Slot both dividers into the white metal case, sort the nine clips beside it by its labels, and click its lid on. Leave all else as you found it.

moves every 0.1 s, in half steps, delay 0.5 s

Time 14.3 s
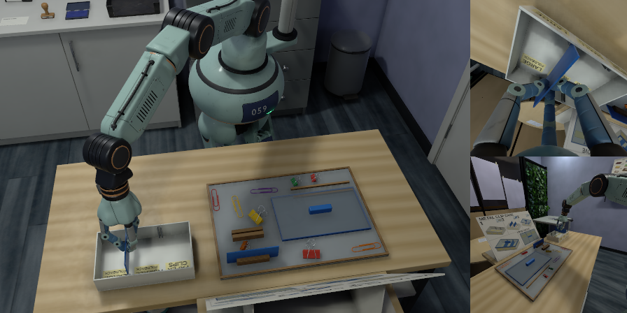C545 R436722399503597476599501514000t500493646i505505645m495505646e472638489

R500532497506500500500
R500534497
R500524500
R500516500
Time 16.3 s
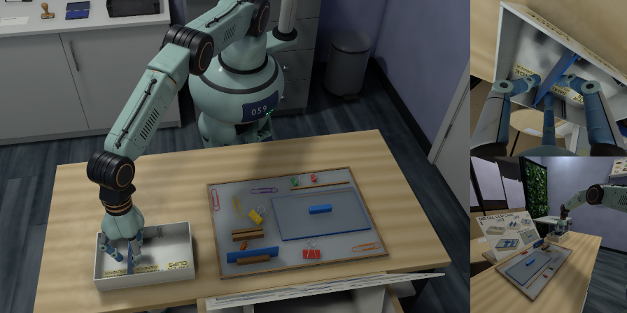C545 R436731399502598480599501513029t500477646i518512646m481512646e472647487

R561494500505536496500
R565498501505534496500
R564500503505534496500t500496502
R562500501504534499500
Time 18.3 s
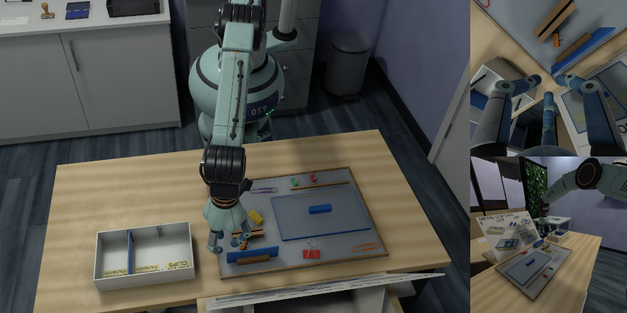C545 R495719400498600496543498410027t500478647i519510646m481511646e504631485

hold
hold
hold
hold
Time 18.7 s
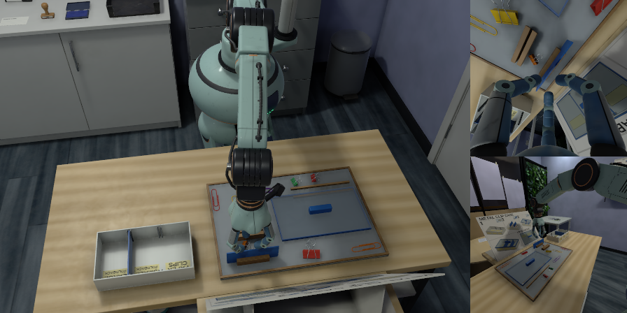C545 R508719400499600500518500402027t500478647i519510646m481511646e510633484

R501528502498500501500
R503554500
R503560500
R500548500
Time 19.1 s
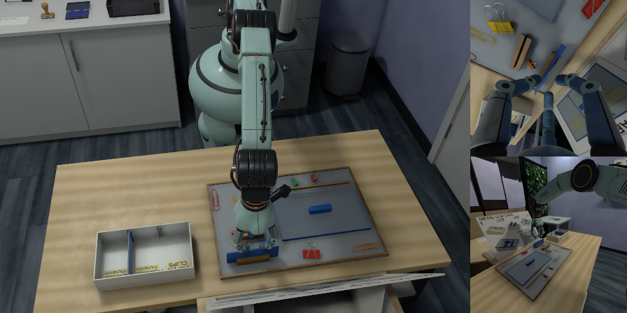C545 R510719400500600500515500401027t500478647i519510646m481511646e510633484

R498528501
hold
hold
Rt500505500i496498500m504498500
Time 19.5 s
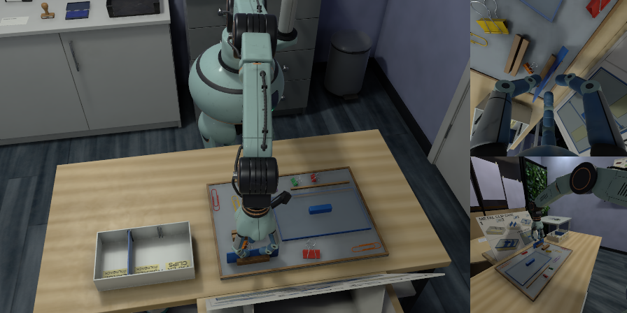C545 R510727400499600500515500401027t500478647i519510646m481511646e511635483

hold
Rt500505500m504498500
Rt500505500i496498500m504498500
Rt500505500i496498500m504498500
Rt500505500i496498500m504498500
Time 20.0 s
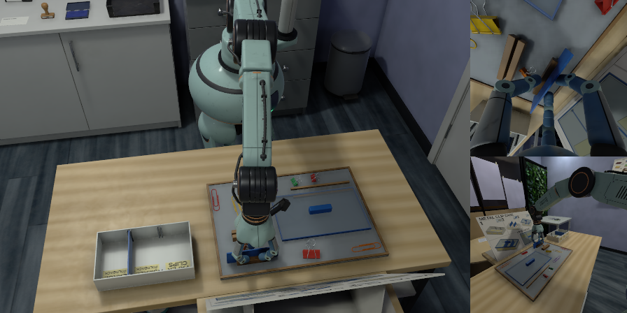C545 R510732400499600500515500401027t500478647i519510646m481511646e511638482

Rt500505500i496498500m504497500
Rt500505500i496498500m504497500
Rt500505500i496498500m504497500
Rt500500499i500499500m505497500
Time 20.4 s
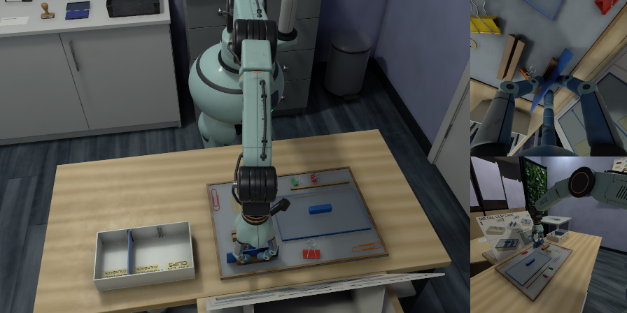C545 R510732400499600500515500401017t500484647i515508646m485509646e511638482

Rm505496499
Rm506496499
Rt500515493i484491491m514491490
Rt500527485i471484478m526484477
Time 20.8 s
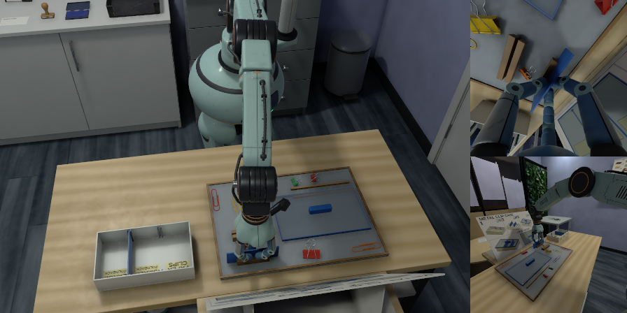C545 R510732400499600500515500401007t500489647i511506647m489506647e511638482

Rt500534477i464479465m533479463
Rt500531477i467480466
Rt500530478i467480467m532479465
Rt500530477
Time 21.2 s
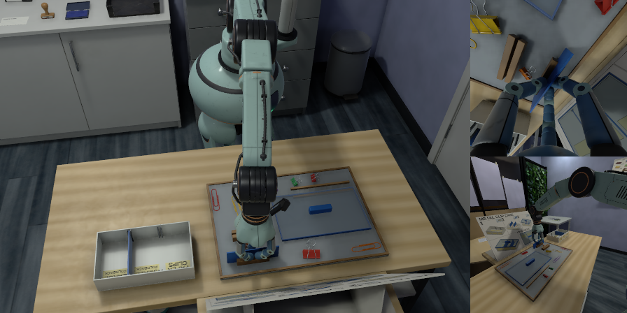C545 R510732400499600500515500401005t500488647i510506647m493505647e511638482

hold
R502496499
R502478499t500530478
R499458498499496498500
R494448500499482498500
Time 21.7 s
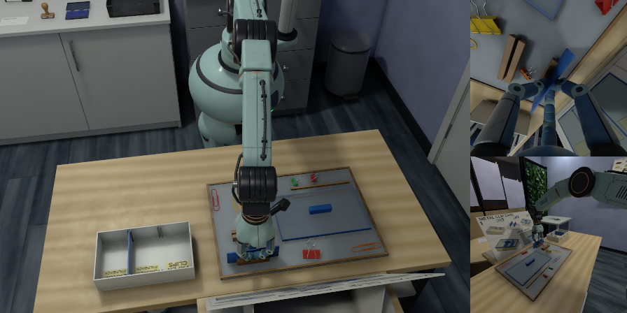C545 R510732400499600500515500401000t500492646i506505645m496505646e511638482

R489446499498470501500
R483452502500464503500
R477458501500462503500
R470470502500462500500
R462478502500464500500
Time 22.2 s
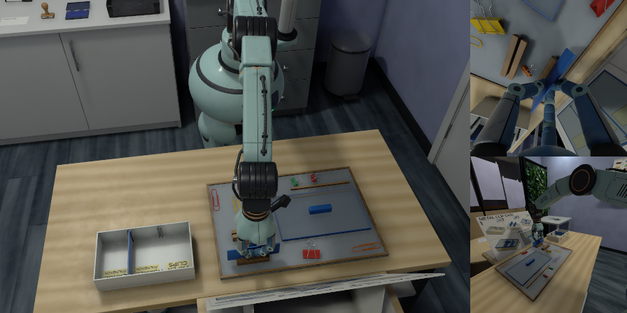C545 R510727400500600499517499401000t500492646i506505645m496505646e511636483

R453490501498464501500
R449498502498462501500
R446500502500462503500
R446498502500464503500
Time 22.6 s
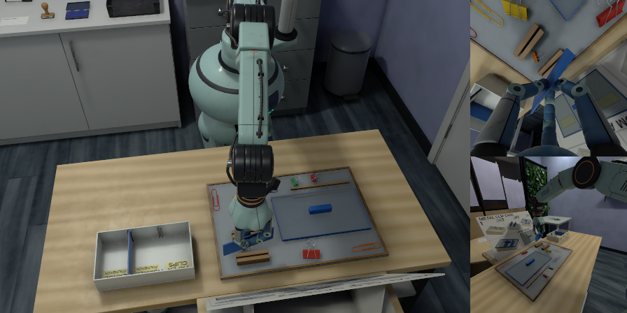C545 R506716400499600498541499409000t500492646i506505645m496505646e509630485

R446500502498464501500
R446500502500464500500
R443500502500464500500
R443500502498462501500
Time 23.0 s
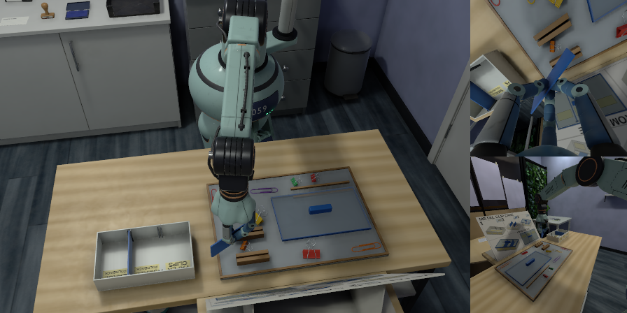C545 R497714401499600497565499424000t500492646i506505645m496505646e504628486

R446500502498462501500
R447500504500464503500
R446504502500464503500
R445504501498462501500
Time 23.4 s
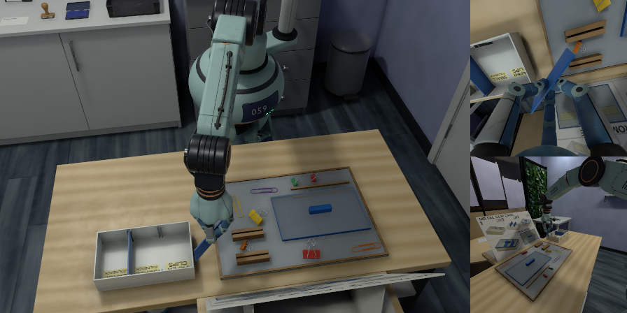C545 R485713401499600496583499445000t500492646i506505645m496505646e499628487

R446508502498462501500
R446510502498464501500
R449514502498464501500
R453516501498466501500
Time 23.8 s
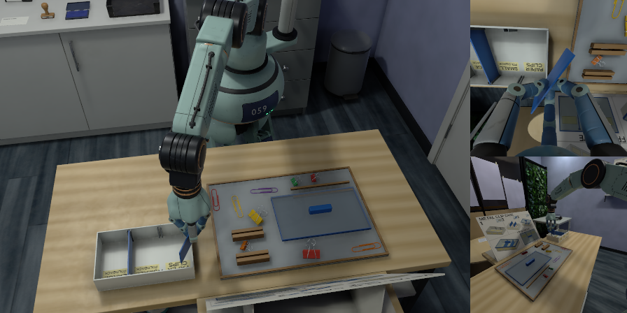C545 R473714402499600496595500470000t500492646i506505645m496505646e493629487

R472512501498478501500
R490502501
R500498500
hold
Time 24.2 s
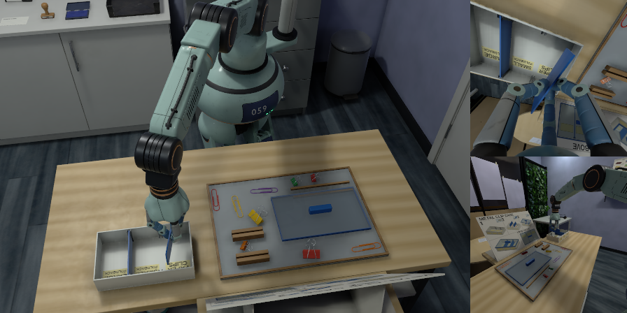C545 R461715402499600494600501498000t500492646i506505645m496505646e486632487

R500502500
R500510500
R499516498499502498500
R499516498
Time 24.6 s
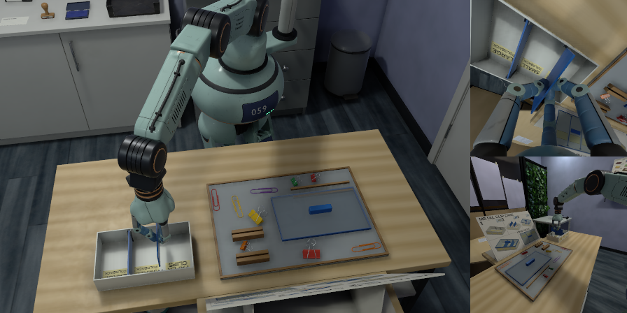C545 R454717403500600494599501515000t500492646i506505645m496505646e483635487

R498512501
R500506503
R500502503
R498502504
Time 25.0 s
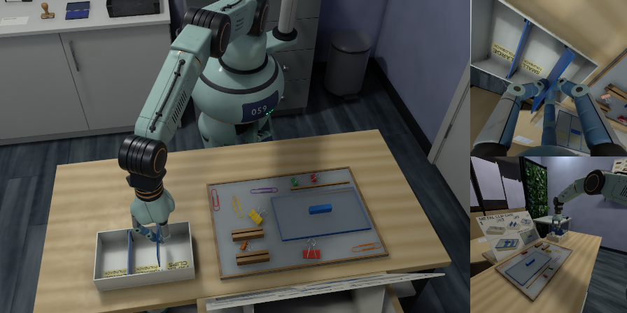C545 R454718403500600493599501514000t500492646i506505645m496505646e483635487

R498502504
R500504503
R500510503
R500520500504500499500
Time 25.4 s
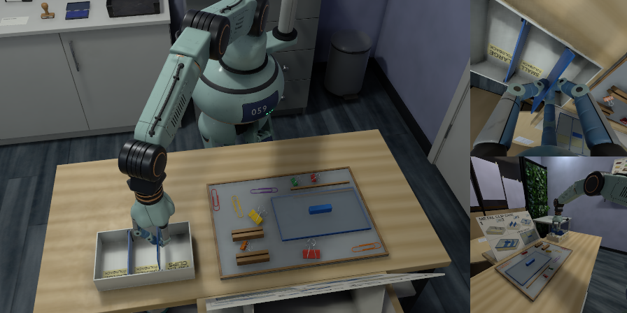C545 R454721403500600493599501514000t500492646i506505645m496505646e482636486

R500524497507500502500
R500518497
hold
hold
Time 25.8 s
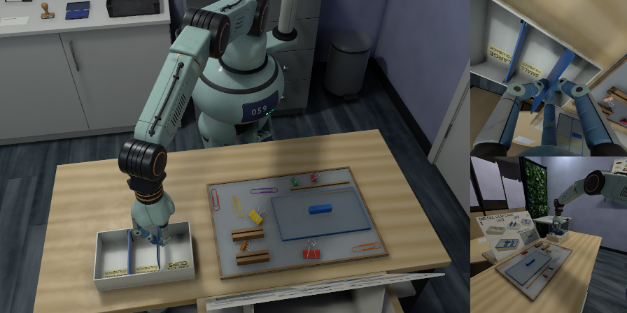C545 R454721403500600493599501514000t500493646i505505645m496505646e482635487

R500516500503500500500
R500532497506500500500
R500536497
R499526498
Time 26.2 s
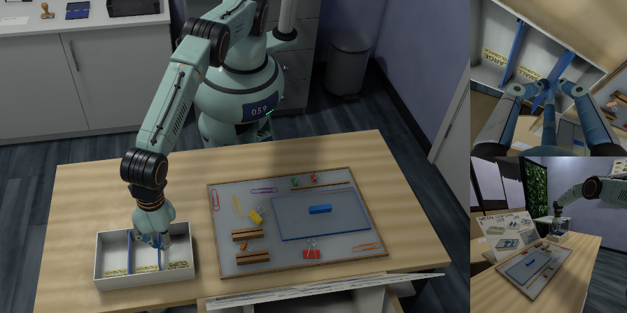C545 R454725403499600496599501514000t500493646i506505645m496505646e482640485

R500516500500500500500
R500510500t500524484i474483477m526483476
Rt500509496i490494494m510493494
Rt500499500i501500500m499500500
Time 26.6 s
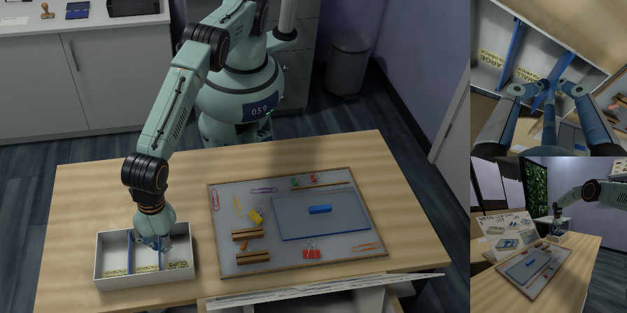C545 R454729403499600498599501514000t500493646i506505645m496505646e482644484

Rt500497500i502501500m498501500
Rt500495499i504502499m496502499
Rt500486499i510505500m487506499
Rt500486500i511505501m485506500
